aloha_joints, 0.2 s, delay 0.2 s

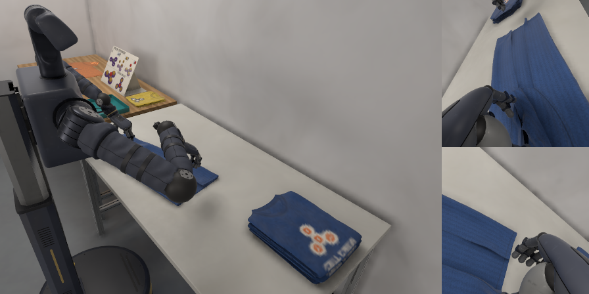R joints 56 51 -75 130 37 -82 69, 439 -148 139, -9 -1 -100, 99 13 -9, 57, tips 15 11 125, 21 83 125, 4 83 125, -12 83 122, -28 85 109. L joints 3 93 -46 129 72 -20 -14, 314 294 72, -3 1 -100, -61 79 2, 63, tips 15 -12 125, 23 -102 125, 6 -78 125, -10 -40 66, -21 -39 59. Torso joints 751. Base. Camera -37 -1074 876, 49 70 -52, 83 -55 5
[0.047, 1.617, -0.811, 2.252, 1.262, -0.353, -0.248, 0.65, 0.015, -0.012, 0.125, 0.023, -0.102, 0.125, 0.006, -0.078, 0.125, -0.010, -0.040, 0.066, -0.021, -0.039, 0.059, 0.977, 0.887, -1.307, 2.261, 0.645, -1.427, 1.199, 0.59, 0.015, 0.011, 0.125, 0.021, 0.083, 0.125, 0.004, 0.083, 0.125, -0.012, 0.083, 0.122, -0.028, 0.085, 0.109, 0.751, 0.000, 0.000, 0.000]

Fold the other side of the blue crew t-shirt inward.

[0.038, 1.602, -0.809, 2.230, 1.365, -0.338, -0.419, 0.60, 0.015, -0.017, 0.125, 0.023, -0.104, 0.125, 0.006, -0.076, 0.125, -0.010, -0.040, 0.066, -0.021, -0.039, 0.059, 0.977, 0.887, -1.307, 2.261, 0.645, -1.427, 1.199, 0.59, 0.015, 0.010, 0.125, 0.021, 0.083, 0.125, 0.004, 0.083, 0.125, -0.012, 0.084, 0.122, -0.028, 0.086, 0.109, 0.751, 0.000, 0.000, 0.000]
